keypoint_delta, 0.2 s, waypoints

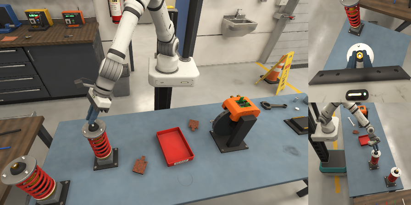R -254 464 413, -45 83 -33, -58 0 81, 16. Base. Camera 1528, 0 67 74, 100 -1 0

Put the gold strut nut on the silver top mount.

R500504500491500513509500487 B500500500
